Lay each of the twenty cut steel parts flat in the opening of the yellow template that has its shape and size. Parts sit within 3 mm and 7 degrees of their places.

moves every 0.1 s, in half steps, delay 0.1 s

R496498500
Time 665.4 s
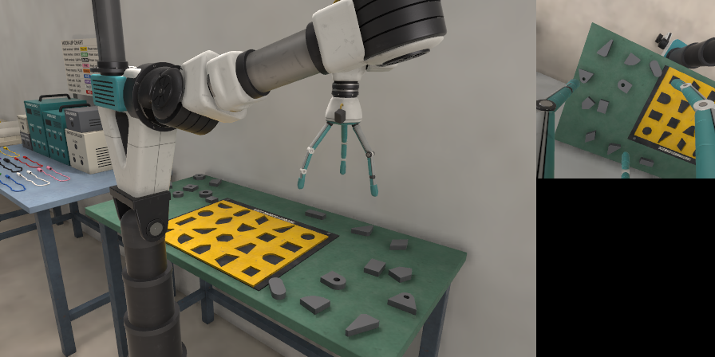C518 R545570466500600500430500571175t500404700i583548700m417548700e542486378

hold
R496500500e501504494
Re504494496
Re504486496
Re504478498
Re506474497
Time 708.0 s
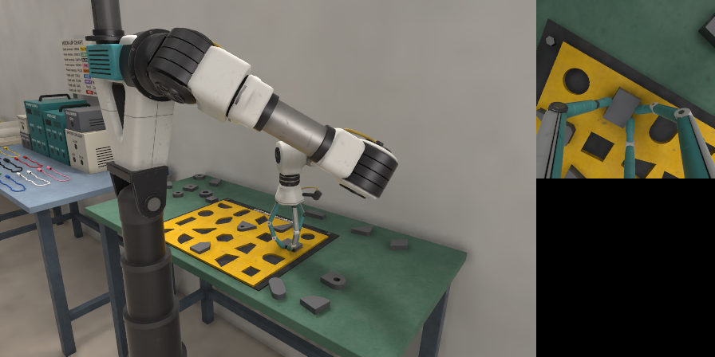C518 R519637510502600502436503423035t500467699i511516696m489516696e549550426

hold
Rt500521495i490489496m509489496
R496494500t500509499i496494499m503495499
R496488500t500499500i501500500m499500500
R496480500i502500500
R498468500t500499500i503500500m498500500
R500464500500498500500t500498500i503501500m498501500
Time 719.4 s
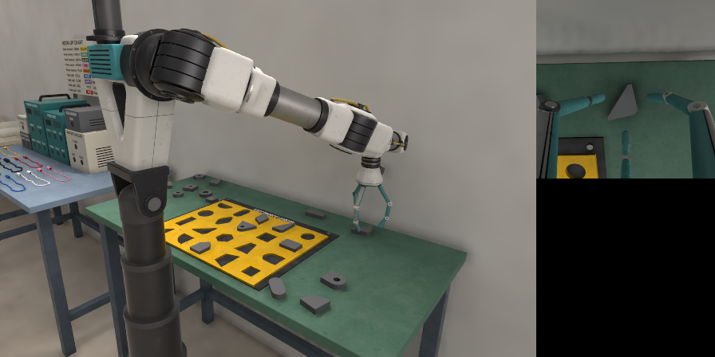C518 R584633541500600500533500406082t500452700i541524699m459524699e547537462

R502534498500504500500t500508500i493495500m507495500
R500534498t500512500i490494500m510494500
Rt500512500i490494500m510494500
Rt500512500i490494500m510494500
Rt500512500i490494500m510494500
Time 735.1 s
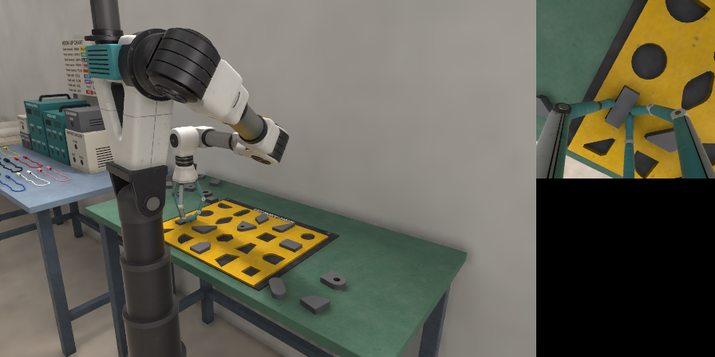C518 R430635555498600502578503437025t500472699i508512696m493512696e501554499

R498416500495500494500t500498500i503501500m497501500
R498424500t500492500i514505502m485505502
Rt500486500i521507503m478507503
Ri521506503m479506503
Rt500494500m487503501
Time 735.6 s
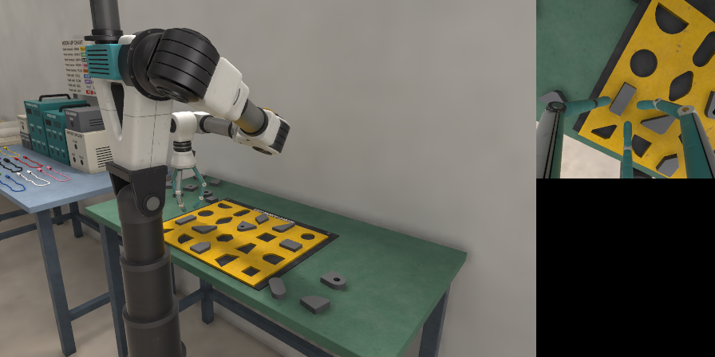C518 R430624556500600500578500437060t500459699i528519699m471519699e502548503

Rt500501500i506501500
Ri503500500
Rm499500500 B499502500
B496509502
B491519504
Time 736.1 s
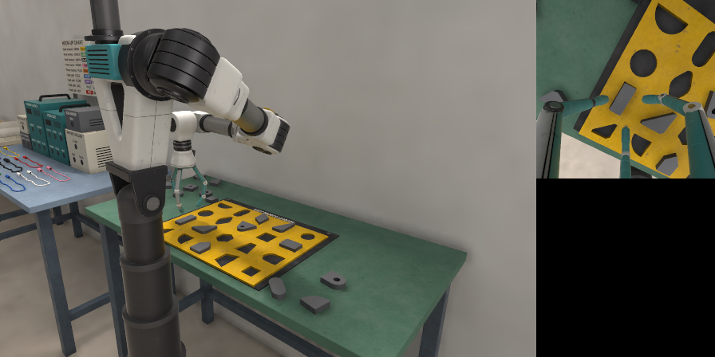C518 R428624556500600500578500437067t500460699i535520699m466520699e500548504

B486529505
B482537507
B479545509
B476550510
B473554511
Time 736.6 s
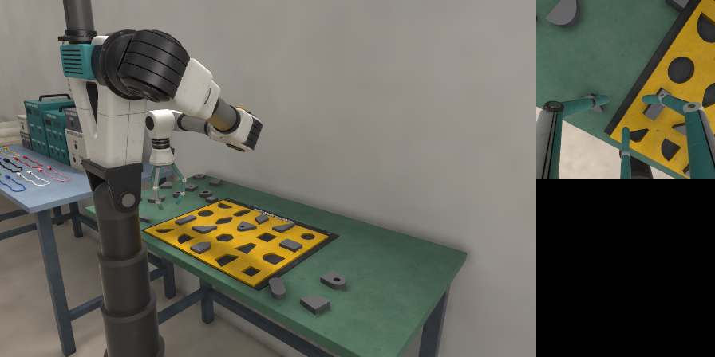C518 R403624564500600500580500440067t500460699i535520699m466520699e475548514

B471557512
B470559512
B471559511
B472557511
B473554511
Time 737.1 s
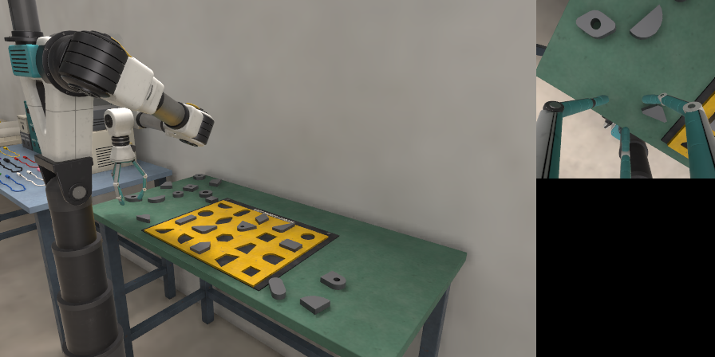C518 R361624575500600500583499444067t500460699i535520699m466520699e440548527

B476549510
B479543509
B483536507
B487527505
B491517504
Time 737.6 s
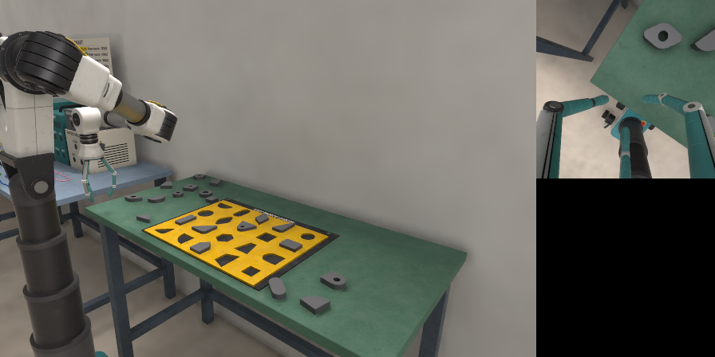C518 R336624581501600499584499446067t500460699i535520699m466520699e415548535

B496508502
hold
hold
hold
hold
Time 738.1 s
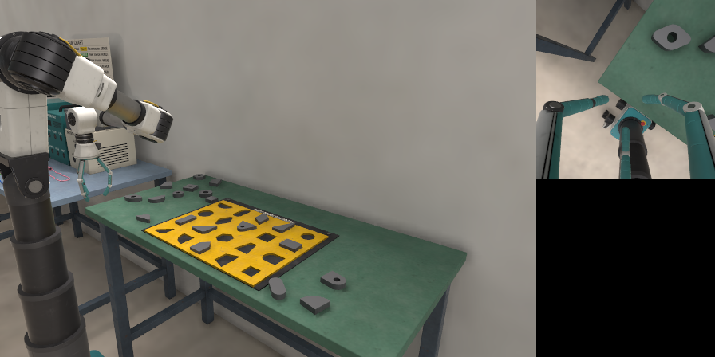C518 R336624580500600500584500446067t500460699i535520699m466520699e413548536

hold
hold
hold
hold
hold
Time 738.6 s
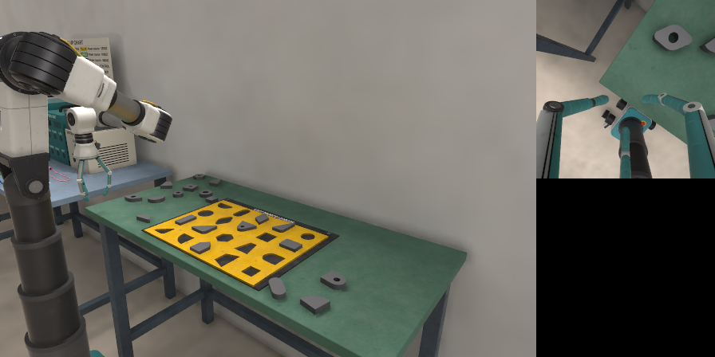C518 R335624581500600500584500446067t500460699i535520699m466520699e412548536

R511504507500502500500t500495500i504503500m495503500
R526508517500506500500t500494500i506504500m494504500
R556514536500514500500m495503500
R584518553500522500500
R612522571500528500500
R629524581502532500500
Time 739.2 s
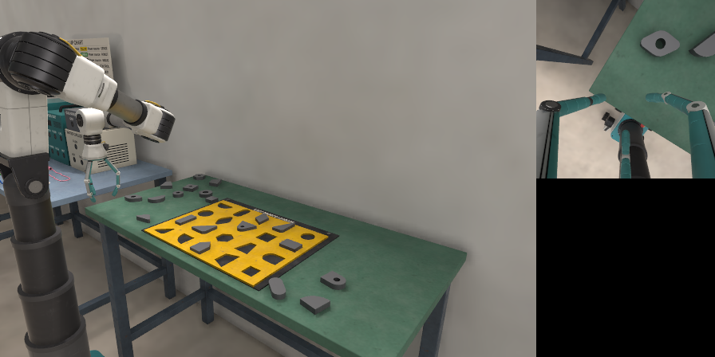C518 R348627589500600499578499437080t500454699i540523699m460523699e418548534

R640522590502534500500
R644520589502536500500
R634516586502534500500
R621514576502530500500
R589510557502522500500
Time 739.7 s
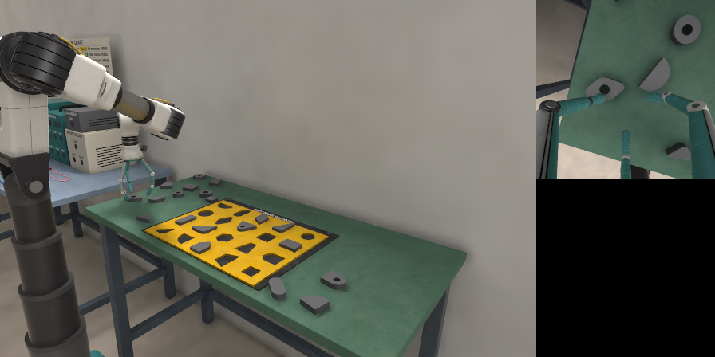C518 R373631605500600499562500422080t500454699i540523699m460523699e424545533

R560506538502516498500
R532502521
hold
hold
hold
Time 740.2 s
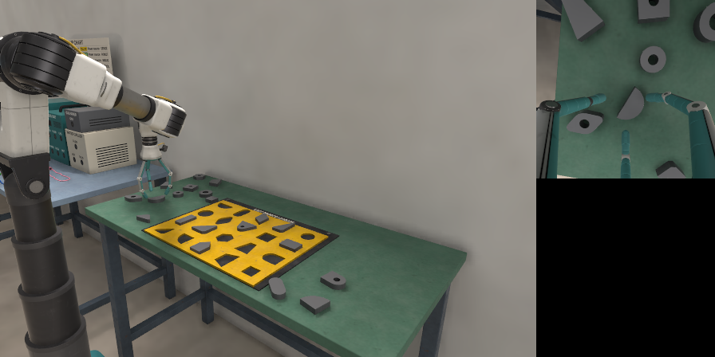C518 R384632612500600500555500416080t500454699i540523699m460523699e424544534

hold
hold
hold
R496498500
R494498501
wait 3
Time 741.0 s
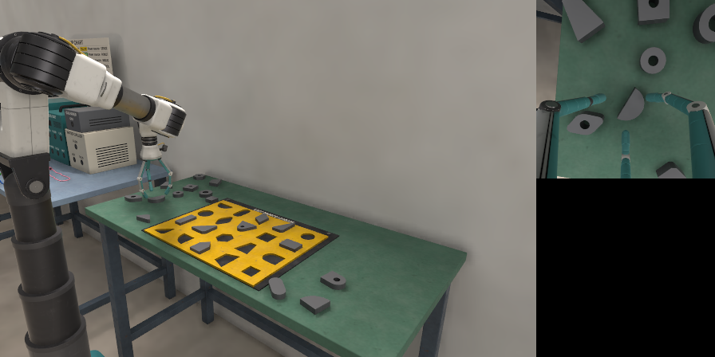C518 R384632612500600500555500416080t500454699i540523699m460523699e423544534

hold
R503500494t500505500i495497500m505497500
R511502489t500511500i490494500m510494500
R516506484t500505500i495497500m504497500e516514484
R516508482t500505499i493496499m507496499
R511514487t500502500i499499500m502499500
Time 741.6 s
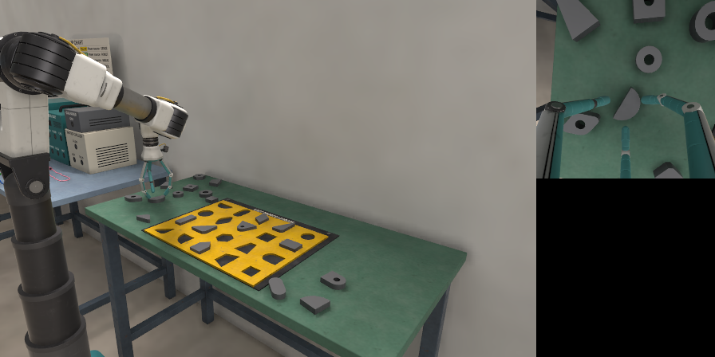C518 R386634610500600500555500416060t500463699i531518699m469518699e426545532

R505518491t500503500i496498500m504498500
R500522498t500510499i488493498m511493498
R498522498t500501500i499499500m501499500
R496514500500500500500t500499501i502501501m498501501
Ri506503502m494504502
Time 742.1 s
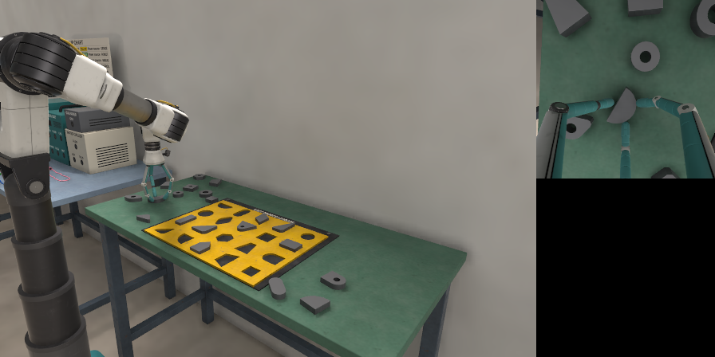C518 R387638609500600500555500416051t500467699i528516699m473516699e426547531

R498502500
hold
hold
hold
R509488489
R518478480
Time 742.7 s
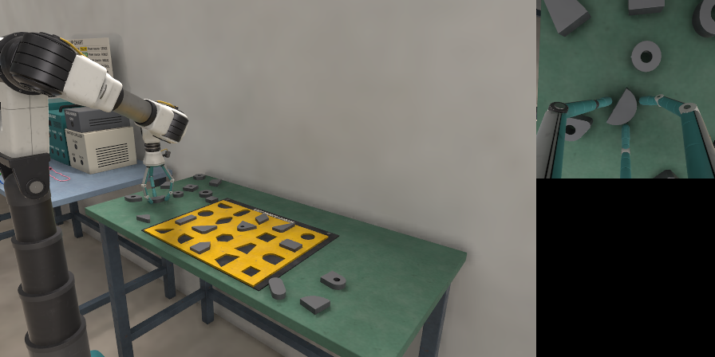C518 R388637609500600500555500416056t500466700i530517700m470517700e426547530

R520470480
R511470487
R501478494
R498488498
hold
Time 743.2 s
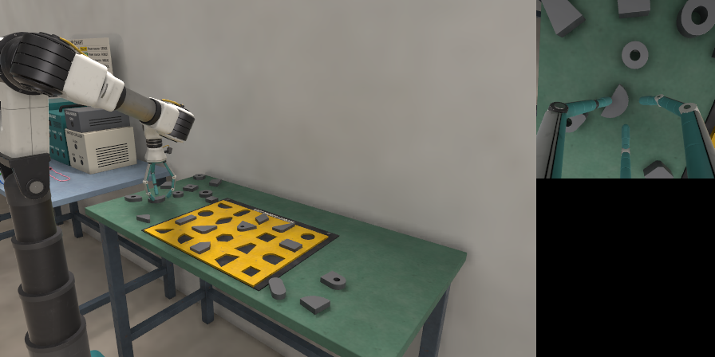C518 R390633607500600500555500416056t500466700i530517700m470517700e431546528

hold
hold
R492492505t500495500i504503500m496502500
R487488509t500489500i509506500m491505500
R481492514t500489500i510506500m490506500
R481500514
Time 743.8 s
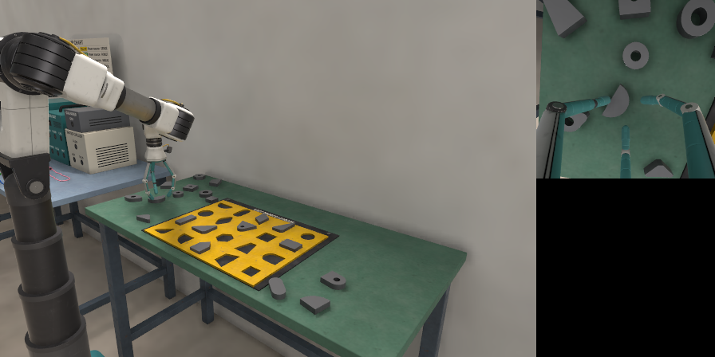C518 R389632608500600500555500416070t500458700i536521700m464521700e429545530

R485502512
hold
hold
hold
R498520498500502500500t500503500i497498500m502498500
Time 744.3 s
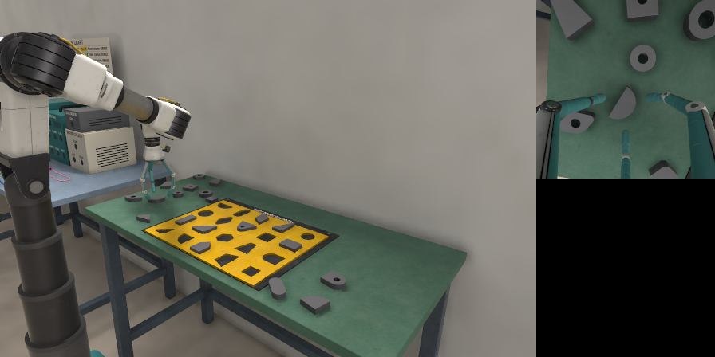C518 R387633609500600500555500416080t500454700i540523700m460523700e427545531

R498536498500504500500t500508500i493496500m507496500
R498536496t500512500i489494500m511494500
R498520498t500512500i489494500m511494500
Rt500512500i489494500m511494500
Rt500513500i489493500m511493500
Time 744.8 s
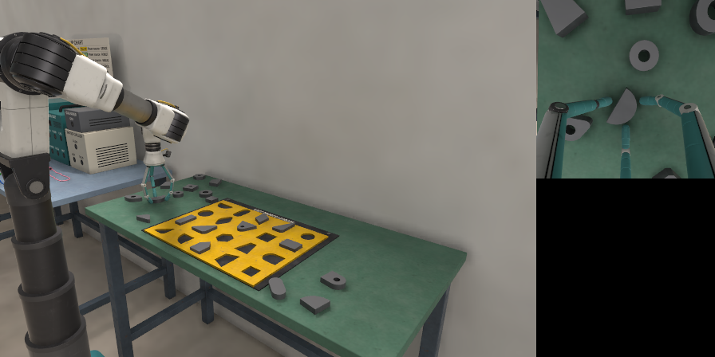C518 R387638609500600500553500415049t500470700i527516700m473516700e426547531

Rt500513500i489493500m511493500
Rt500501499i497498499m503498499
Rt500507496i488493495m512493495
R498498500t500516494i479487491m521488491
R496484500t500521493i474485490m525485490
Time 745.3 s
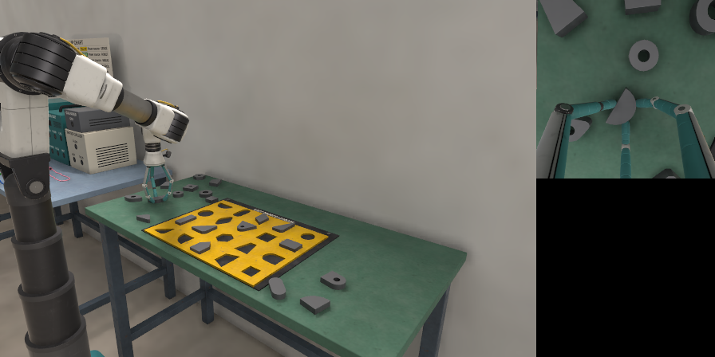C518 R387638609500600500553500415037t500475699i521513699m479513699e426547530

R498468500500502500500i476485491
R510456497500508500500m523485491
R529452491500516500500
R563456483500532500500
R594464474500550500500
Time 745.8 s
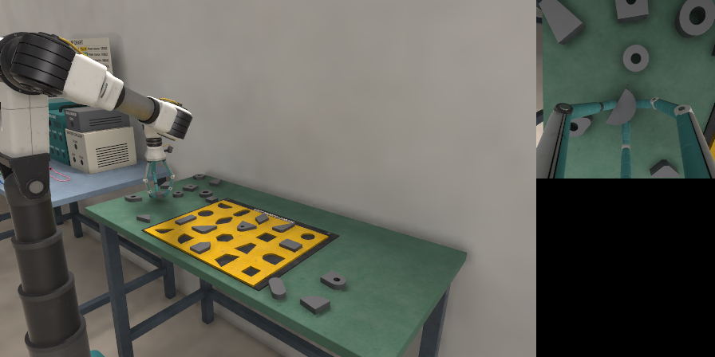C518 R392631608500600500546500411036t500476698i521513699m479513699e431545529

R625474467500566500500
R647486460500576500500
R660492457500582500500
R664496456500586500500i477483491m523484491
R664496456500586500500
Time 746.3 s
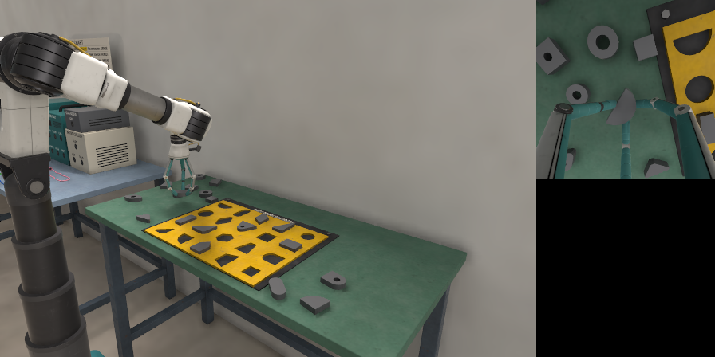C518 R425628600500600500489500401036t500476698i521513699m479513699e448544516

R662496457498586498500e550498438
R651498460498580498500
R633504464500570498500t500519495m522483491
R602512473500554498500
R568518481500538498500
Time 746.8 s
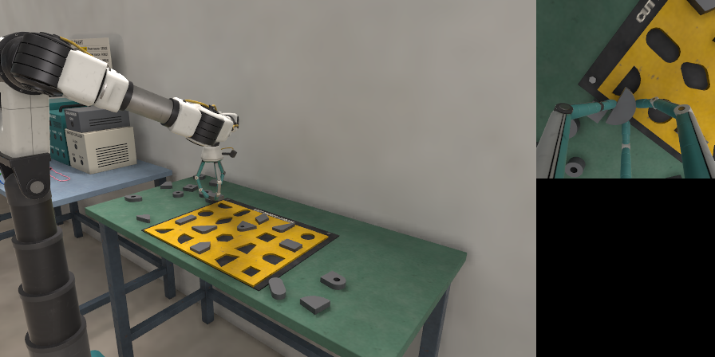C518 R454630593500600500442500419036t500475699i521512699m479512699e456543505

R535522490
R514522497
R502516500
R498506500
Rt500520494i479483491
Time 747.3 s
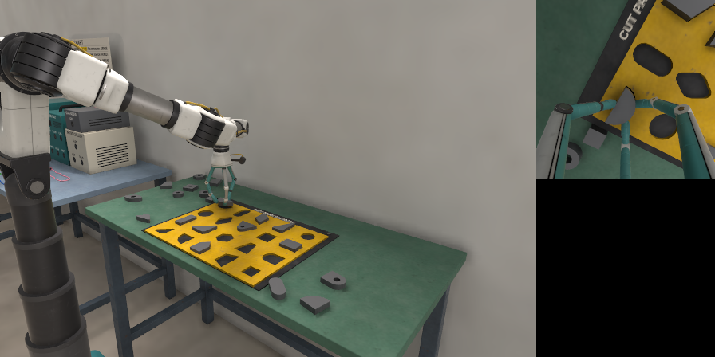C518 R457634592500600499437500422036t500475699i520512699m479512699e456545504

hold
hold
R496498498
R496500496502498500500
R495504494
R498506496
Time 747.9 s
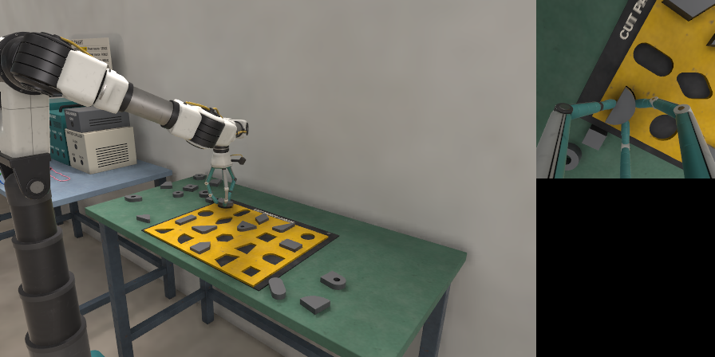C518 R457635592500600500437500422036t500475699i521512699m479512699e456545504

R498510498
R498510498m521483491
R496510498
hold
hold
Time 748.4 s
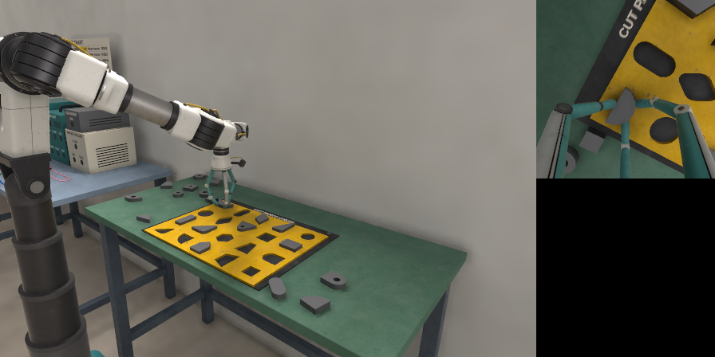C518 R457637592500600500438500422036t500475699i521512699m479511699e456546504

Rt500519494i480484492m520484492
R498506500t500509498i490492497m510492497
R498504500t500501500i500500501m500500501
R498496500t500499500i501501500m499501500
R498488498t500499500i502501500m498501500
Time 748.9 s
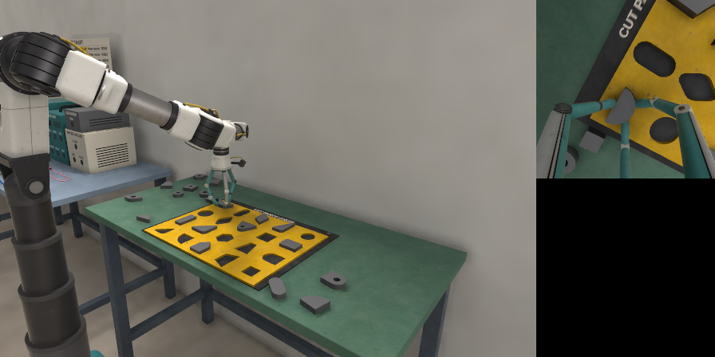C518 R457636592500600500438500422040t500473699i522513699m477513699e456546504

R498476498t500498500i502501500m498501500
R496464498t500497500i503501500m498501500
R488460505t500491500i508505500m492505500
R478466516502500498500t500486500i513507500m488508500
R460476536t500490500i511506500
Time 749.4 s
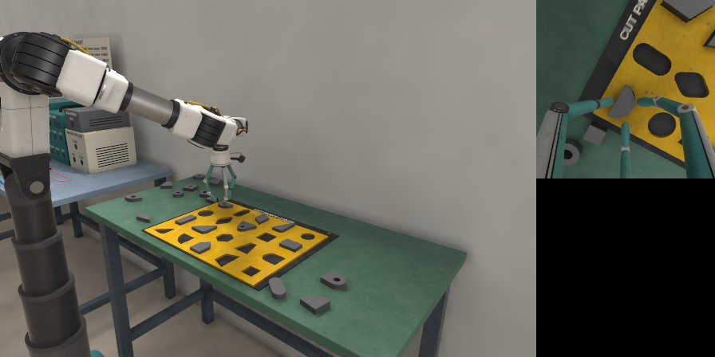C518 R456631593500600501438501422059t500463699i531517699m469517699e457543504

R441486553502498498500t500495500m494504500
R429500566
R427510566502498498500
R437516555
R456516539
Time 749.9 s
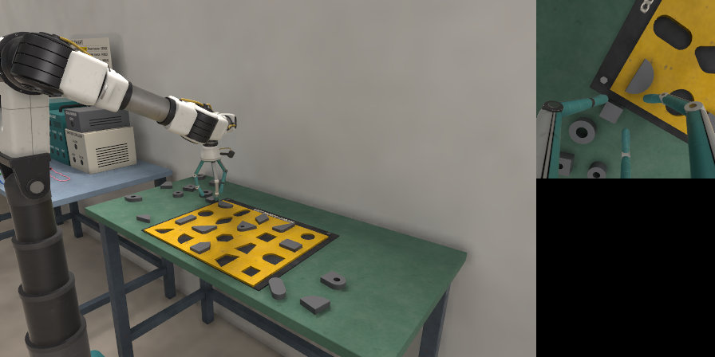C518 R443631605501600502438502421071t500458699i537521699m464521699e448543515

R474510521
hold
hold
R498500500
hold
hold
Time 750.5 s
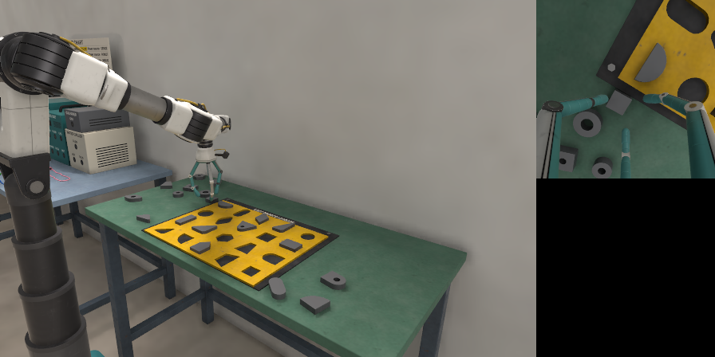C518 R441633607502600502438503421071t500458699i537521699m464521699e445544518

hold
Ri492496501m508495501
hold
Ri492496500m508495500
Ri491495500m509495500
Ri492495500
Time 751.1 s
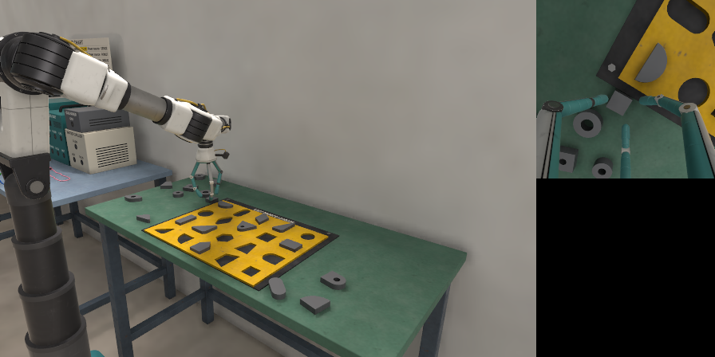C518 R441633608502600502439503421056t500458699i527515700m474515700e445544518

Rm505497500
Ri498499500
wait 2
R498500498
R498504498
R498508498
